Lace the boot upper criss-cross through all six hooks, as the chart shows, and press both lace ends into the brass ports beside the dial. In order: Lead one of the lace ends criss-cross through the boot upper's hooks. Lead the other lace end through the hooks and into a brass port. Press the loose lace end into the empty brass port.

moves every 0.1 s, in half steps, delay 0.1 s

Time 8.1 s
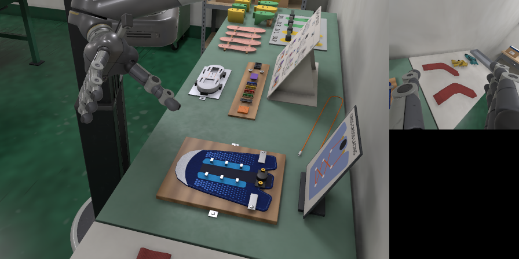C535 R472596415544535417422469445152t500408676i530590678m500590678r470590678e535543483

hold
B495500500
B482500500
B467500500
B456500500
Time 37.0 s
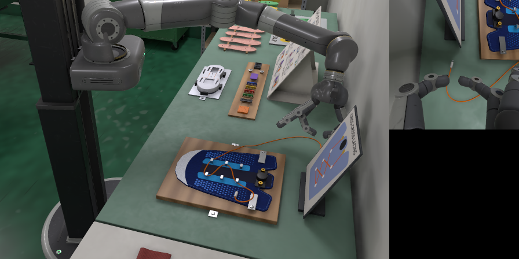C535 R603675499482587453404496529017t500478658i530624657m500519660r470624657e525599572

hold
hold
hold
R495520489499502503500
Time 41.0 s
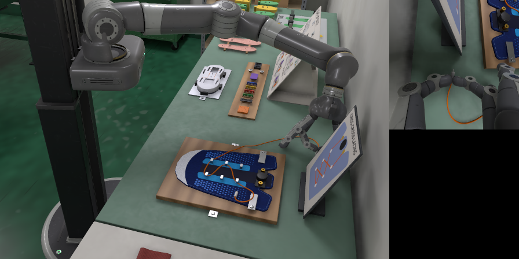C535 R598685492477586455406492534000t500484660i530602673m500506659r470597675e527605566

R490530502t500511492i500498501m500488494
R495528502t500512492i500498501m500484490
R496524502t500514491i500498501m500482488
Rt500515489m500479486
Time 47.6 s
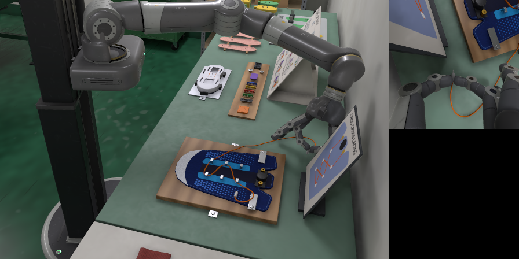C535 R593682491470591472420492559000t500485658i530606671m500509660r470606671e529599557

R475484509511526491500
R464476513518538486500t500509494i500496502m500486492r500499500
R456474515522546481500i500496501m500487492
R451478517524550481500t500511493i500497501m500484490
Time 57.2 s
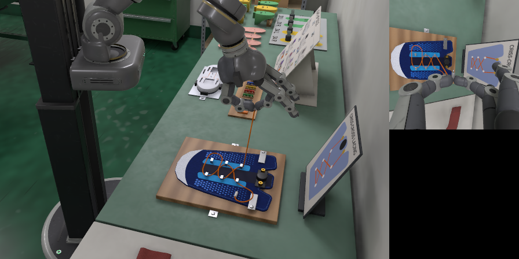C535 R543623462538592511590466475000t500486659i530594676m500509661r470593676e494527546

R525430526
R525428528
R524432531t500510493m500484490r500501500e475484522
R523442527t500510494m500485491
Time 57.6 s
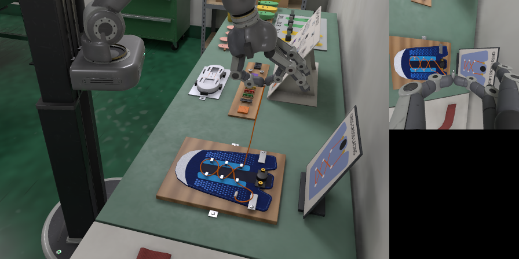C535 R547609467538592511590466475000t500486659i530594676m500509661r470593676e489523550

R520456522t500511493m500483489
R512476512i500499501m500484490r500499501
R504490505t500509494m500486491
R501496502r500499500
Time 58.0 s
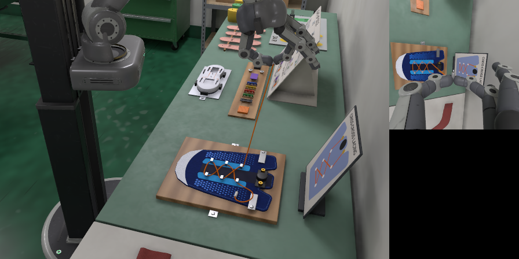C535 R551599472538592511591466475000t500486659i530594676m500509661r470595676e486521554

hold
hold
Ri500501499r500501500
hold
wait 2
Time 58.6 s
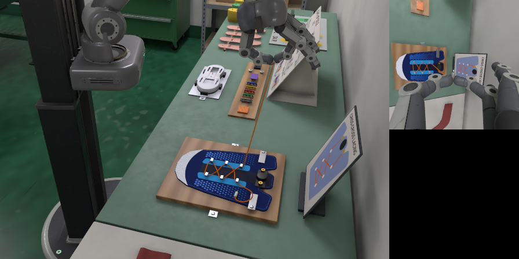C535 R551599472538592511590466475000t500486659i530594676m500509661r470594677e485521554

R507528512
R517556525503498501500m500487492
R527578532503498503500
R529590531503500503500t500508494
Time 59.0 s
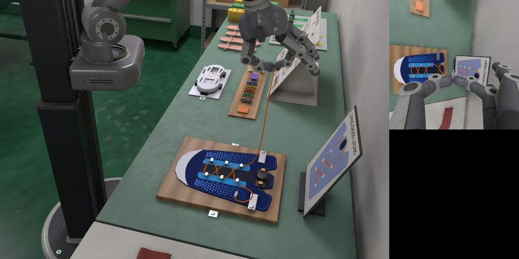C535 R554607476537592513591467475000t500486659i530594676m500509661r470594677e487523555

R527598523503500503500t500509494
R528598514505500502500t500510493m500485490e552544495
R530598504504498500500t500512493m500483489e555550487
R530598498504498498500t500513491m500481487e552550479
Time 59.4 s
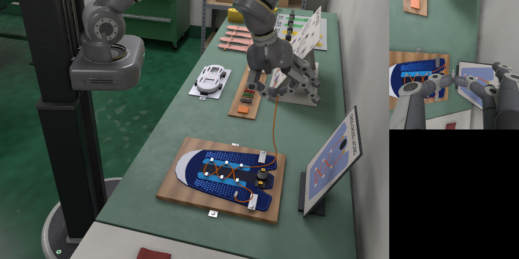C535 R560629480535592516592470474000t500486659i530594676m500509661r470594677e498531555

R522588495499496498500t500514490m500479485
R511574491496490500500t500515490m500477484
R504560485489482500500
R499550478482476504500
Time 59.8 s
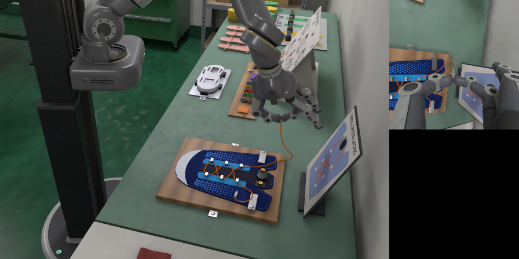C535 R565649478533593517594469483000t500486659i530594676m500509661r470594677e509543550

R496546471478472505500
R497544469477472503500
R497538469476476504500e525544517
R496532476474478505500e523542532
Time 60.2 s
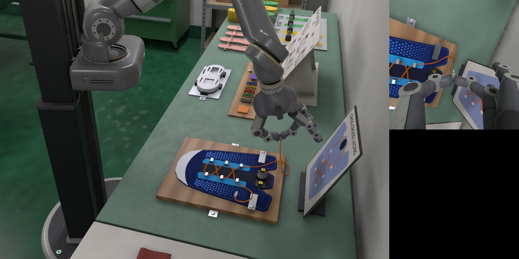C535 R564658472528596509596471505000t500486659i530594676m500509661r470594677e514550550

R497528484471480504500
R495524485470482500500
R494520485468482501500t500514491m500479486
R491520484469484503500t500513492i500499501m500481488
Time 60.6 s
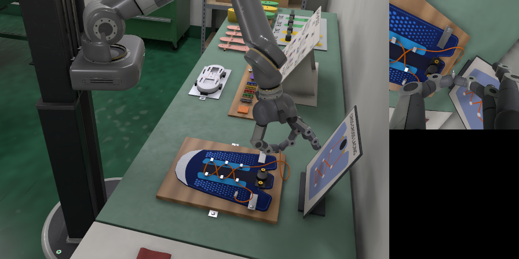C535 R563665467526596489593478528000t500486659i530594676m500509661r470594677e518560561

R494522487469484503500t500514491m500479486
R493522488468482501500t500513491m500480487
R489524490468484501500t500514491m500479486e503552557
R484530489468486501500t500515489m500477484e502560556
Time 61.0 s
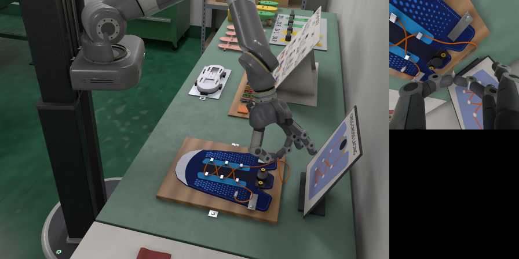C535 R561669464527592473589487543000t500486659i530594677m500509661r470594677e519566569

R483538492471488499500i500501499e501560552
R483540496476490500500
R485534506485496500500t500514491m500479486
R489524514t500511493i500498501m500484490r500498500
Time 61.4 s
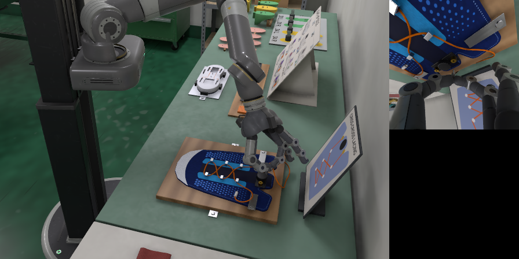C535 R557678462530585456585497552000t500486659i530594676m500509661r470594677e519581582

R492512517499500498500t500508495m500488493
R491502515i500499501m500487493r500499500
R491498515t500510494m500485491r500501500
R492496512t500511493i500501500m500483489
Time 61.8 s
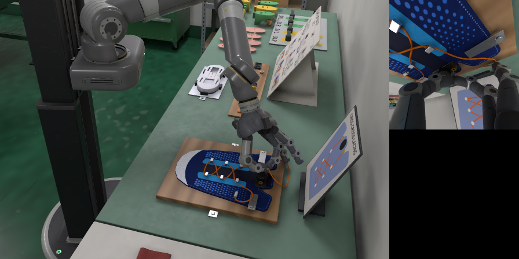C535 R555679466530585456585496552000t500486659i530594677m500509662r470593677e518581585

R495498509t500513492m500481487r500501500
R498500505t500512493i500499500m500482488
R500500504t500508495m500487492r500499500
hold
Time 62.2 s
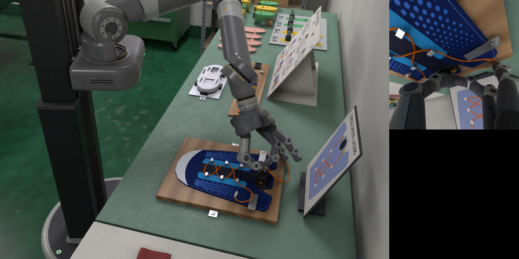C535 R555678467530585456585496552000t500486659i530594677m500509662r470594677e517580586

Rr500500499
Ri500501500
R500498500t500509494m500486491r500502499
R500492500t500510494m500485490
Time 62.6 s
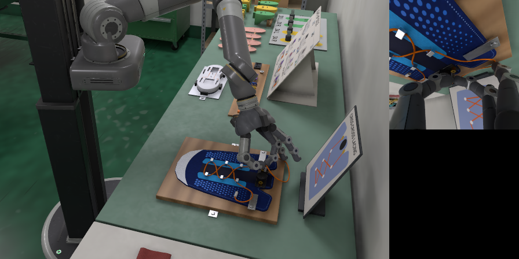C535 R555678467530585456585496552000t500486659i530594677m500509662r470593676e517580586

R498488501497500499500r500501500
R497490503495500498500
R494494507495500498500
R495498509497500497500
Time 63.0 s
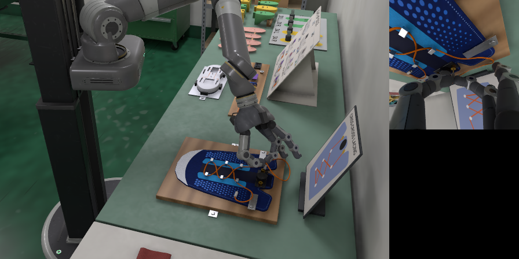C535 R554676468531583454585497552000t500486659i530594677m500509662r470595676e516580589

R496502506497500497500
R497508503
R501510502e501516506
R500512500
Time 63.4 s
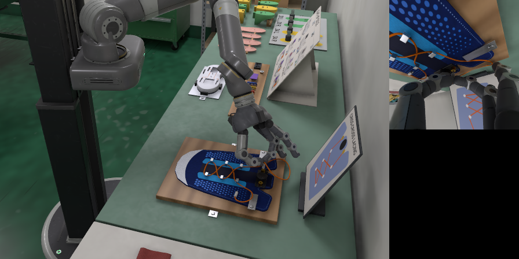C535 R554677469532582453585497552000t500486659i530594677m500509661r470594676e515581591

R500514500t500511493m500483489
Rt500512492m500481487
R501510502t500514491m500478485
R501510502t500516490m500476483
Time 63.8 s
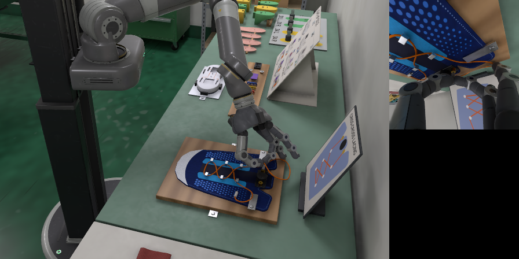C535 R554678469533582452585496552000t500486659i530594677m500509661r470594676e515583591

Rt500517489m500473481
Rt500520486m500469476
R501512502t500521485m500468475
R501516502
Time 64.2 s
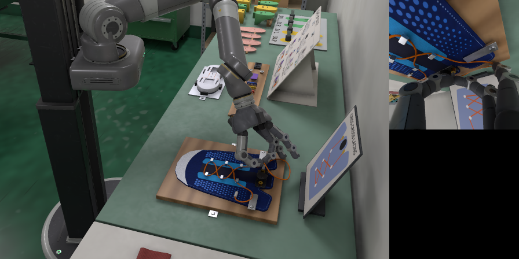C535 R554678469533581452585496552000t500486659i530594677m500509661r470594676e515583591

R501518502
R503518501
R501516502
R501518502
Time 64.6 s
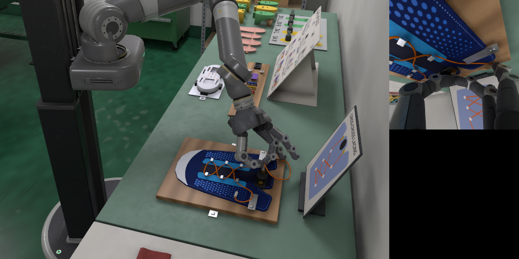C535 R554679469533581452585496552000t500486659i530594677m500509661r470594676e515584591

R501520502
R501522502
R501524502
R501526502
hold
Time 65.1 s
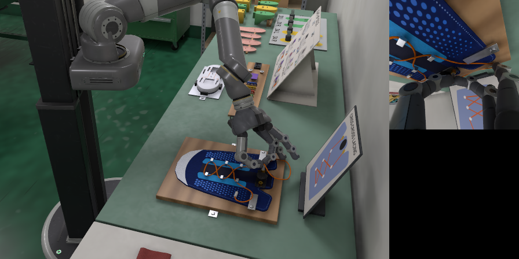C535 R554679469533581452585496552000t500486658i530595677m500509661r470594676e515584591

hold
R501518502
R500512500
R501504497
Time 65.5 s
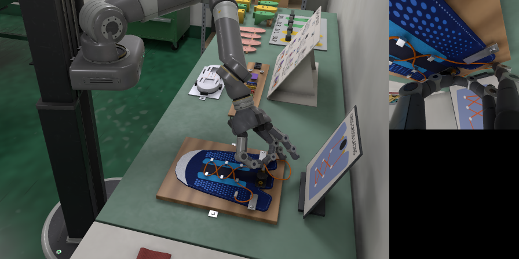C535 R554679469533581452585496552000t500486658i530594677m500509661r470594676e515584591

R501498497
R501496497
hold
hold
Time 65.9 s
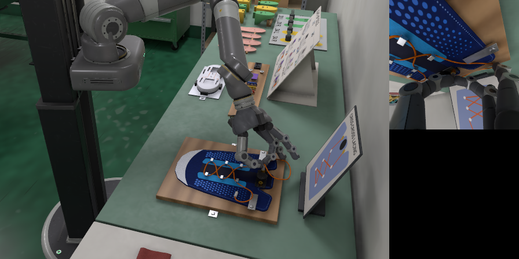C535 R554679469532582453585496552000t500486659i530595677m500509662r470594676e515583591

R500500500
Rt500522485m500467474
hold
hold
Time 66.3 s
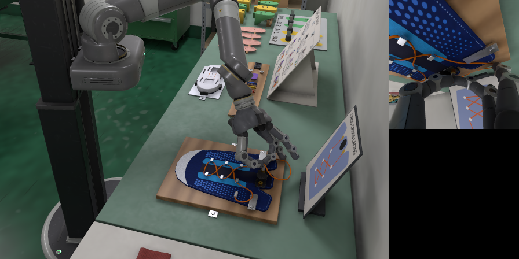C535 R554679469532582453585496552000t500486659i530595677m500509662r470595676e515583591

Rt500520485i500502499m500469475r500502500
Rt500512491i500512494m500481485r500512494
Rt500499496i500517491m500500494r500517491
Rt500493499i500526482m500510498r500521487
Rt500492499i500520485m500511499r500519487
Rt500492500i500513490m500511501r500515489
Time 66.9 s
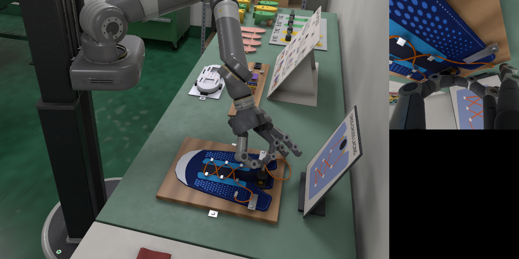C535 R554679469532582453585497552001t500485657i530611668m500510659r470610668e515583591

Rt500496500i500507495m500505501
Rt500499500m500501500
R500490500
R499464498i500501499r500502498
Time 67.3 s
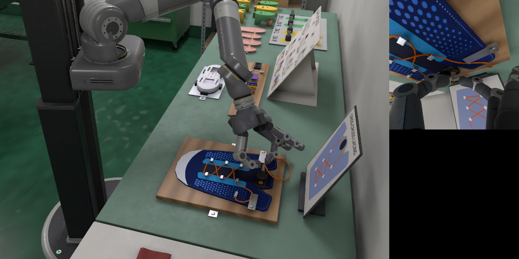C535 R554679469532582453585497552018t500478658i530624657m500520660r470623658e515583591

R498448496507504501500e493450488
R495454493522516506500e499430459
R492464486534526507500
R483472477541530508500
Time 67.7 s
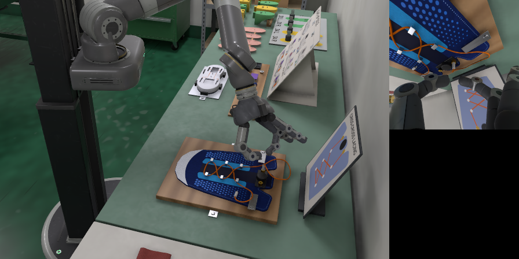C535 R553669468527587459589493545017t500479658i530623658m500519660r470623659e515568582

R474476470546534510500
R469480468546534510500
R464484463546534510500
R463490460547534508500
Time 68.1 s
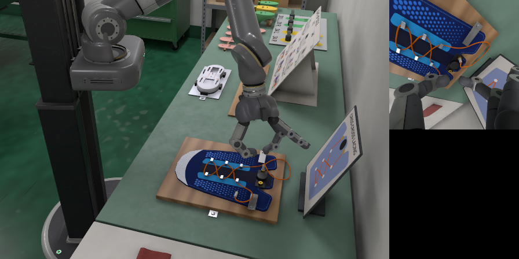C535 R548665463515597482597489521017t500479658i530623658m500519660r470623659e517559564

R461496451546534502500e505494362
R457502440546536495500e507522362
R453510433545536493500e503540357
R452518429544536492500e493550353
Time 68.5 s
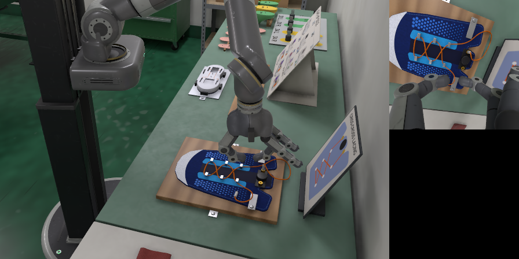C535 R539663453512599512599489491017t500479658i530623658m500519660r470623659e518558535

R456524430542534491500e478552355
R463530435535530491500e464542363
R471530449527522492500
R483518470515514495500
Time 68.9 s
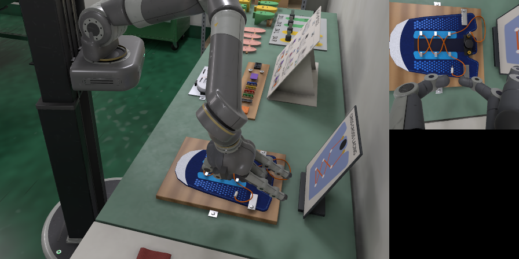C535 R529669437524589539592492461017t500479658i530623658m500519660r470623659e512569498

R495506489506506498500e484500472
Re492494491
hold
R500500500500500500500
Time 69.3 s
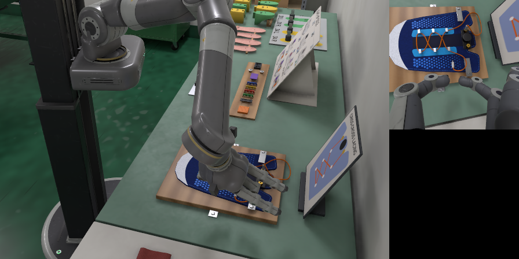C535 R528670434527586542590493457017t500479658i530623658m500519660r470623659e509569495

hold
R502506504500498500500
R508524514500494500500
R515542524500490500500
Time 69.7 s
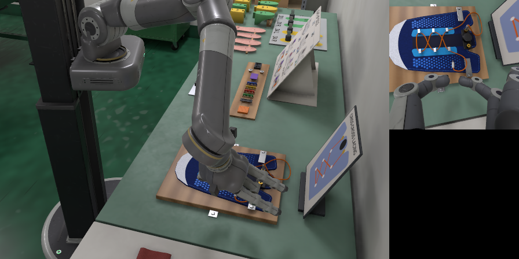C535 R528671435527586543590493458017t500479658i530623658m500519660r470623659e509569495

R519552529500488500500
R516552528500488500500
R510542522500492500500
R507530516
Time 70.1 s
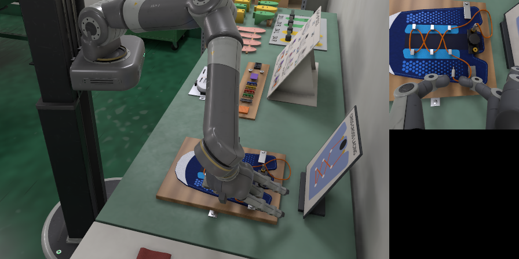C535 R531682441523586545594493466017t500479658i530623658m500519660r470623659e513575497

R504514509
hold
hold
Rt500503501m500495500r500502498
hold
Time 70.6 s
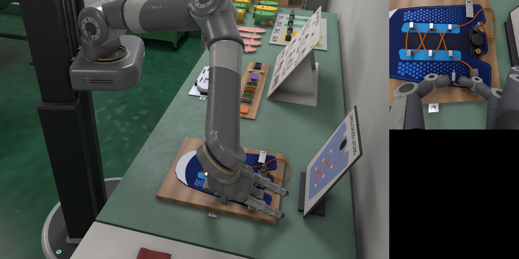C535 R532684442522586545594493466016t500480657i530623658m500519660r470623659e514577498

Rm500495500
Rt500503501m500495500
Rm500495500
Rt500503501m500495500
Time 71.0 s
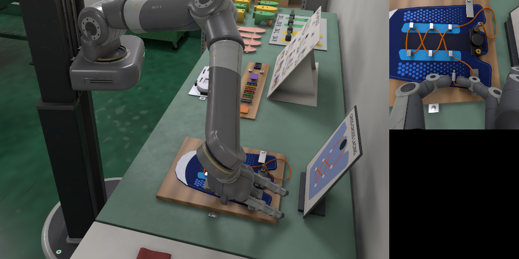C535 R532684443522586545594493466008t500482657i530623658m500514660r470622659e514577498

Rt500503501m500495500
Rt500503501m500496500
Rt500503501m500500501
Rt500502499i500501499m500493496r500502498
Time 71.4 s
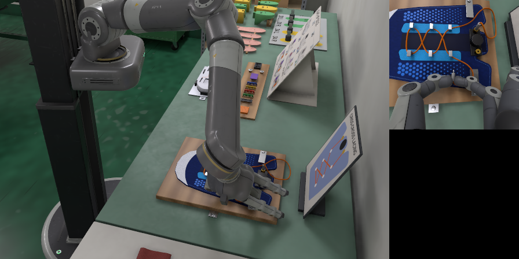C535 R532684443522586545594493466001t500485657i530623658m500509660r470622659e514577498

Rt500508495i500497502m500483489r500499501
Rt500514491i500494505m500474481r500495504
Rt500515490i500491507m500474480r500492507
R503500501t500516490i500493505m500473480r500490507
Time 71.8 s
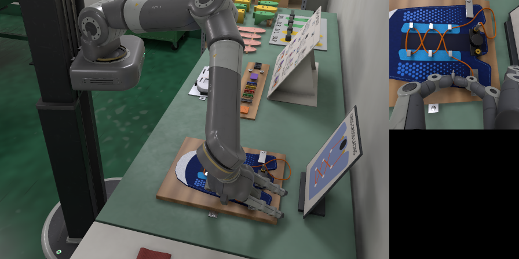C535 R532684443523586545594493466001t500485657i530618663m500509660r470621660e514577498

R503494501500500500500i500495504r500492506
R498486501i500498501r500491507e503498507
R496478502r500494504e501492506
R500472500r500497502
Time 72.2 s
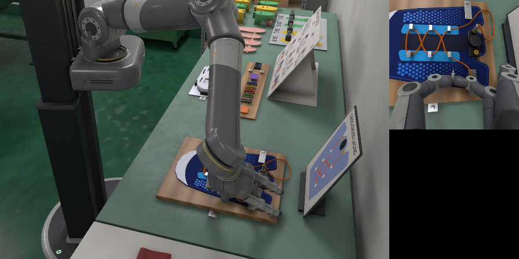C535 R532682443523586545594492466000t500485657i530608670m500509661r470610669e514575499

R500470500t500513492i500495503m500478484r500498501
R500482500t500510494i500492505m500483488r500494503
Rt500508496m500486491r500495503
Ri500496502r500495503
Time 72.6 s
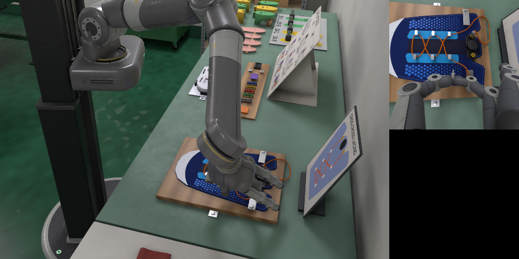C535 R532677443523586545594493466000t500485657i530603673m500509661r470605672e514573499

Ri500499500r500496502
R504492500497498497500
R519468503486492493500t500507496i500499500m500487492r500499500
R537442504475486487500i500497501m500488492r500498500
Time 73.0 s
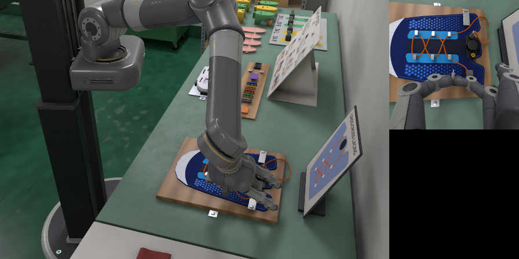C535 R533677442523587544594492467000t500485658i530600674m500509661r470600674e514572500

R553428505467484484500m500487492r500498501
R563428510465484485500i500496501m500488492r500496501e518462590
R570438515469486489500i500496501r500496502e517476589
R568452516472488495500m500487492
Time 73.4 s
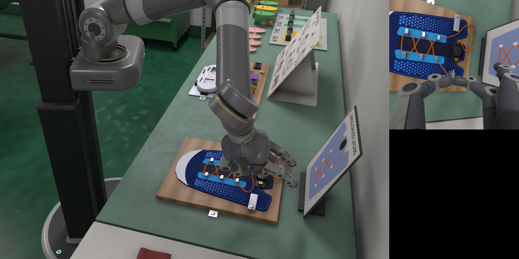C535 R543663443529592527595475482000t500485658i530597675m500509661r470598675e517563517

R549472512464486498500t500508495m500486491
R526492504459482501500t500506496m500489493r500498500
R512516497457480506500t500507496m500487492r500499500
R503536488456478508500t500509495m500485490e529568588
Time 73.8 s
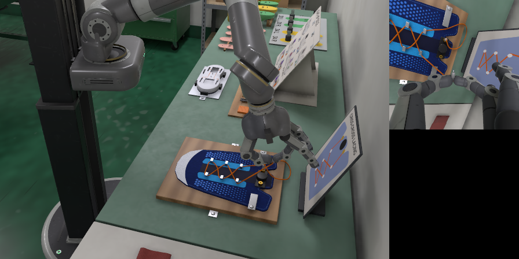C535 R555656445529596501596471504000t500485658i530594676m500509661r470594677e522565540

R500544491454478509500t500510494i500501500m500483489r500501500
R496544500454478509500t500512493m500481487
R489544505453478507500t500513492m500479485
R489546509458480508500t500514491m500478484e500596596
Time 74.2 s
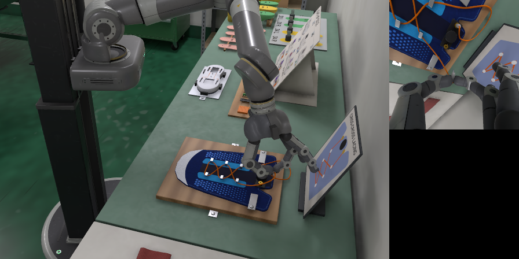C535 R555664443525594477595482526000t500485658i530595676m500509661r470595676e526578555

R492548521464484507500
R498546529472490506500
R496542526484496503500
R495536518t500510494i500498501m500483489r500498501
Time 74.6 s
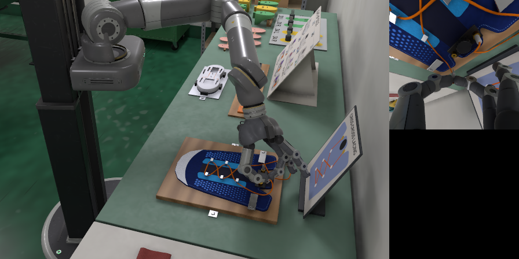C535 R553674447524586455591495541000t500485658i530595676m500509661r470594676e524597575

R491520515t500507496i500496502m500488493r500497501
R492506517t500506496i500498501m500489493r500498501
R494498516r500500499e495504513
R495498513i500501499
